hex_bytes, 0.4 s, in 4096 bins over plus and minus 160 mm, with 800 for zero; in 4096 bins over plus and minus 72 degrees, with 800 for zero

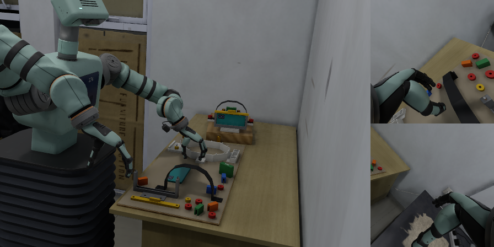R -154 379 814, 0 100 0, 97 0 -26, 81, tips 13 -10 103, 18 89 104, 3 90 105. L 62 538 1291, 1 100 0, -100 1 8, 41, tips 13 -13 104, 17 -66 106, 3 -66 105. Base. Camera 685, 2 30 95, 100 -6 0

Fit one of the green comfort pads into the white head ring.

7FC800802800800800000800800800800800800800800800CA16C48A97F080794C7F5800800800800800800800800800800800800
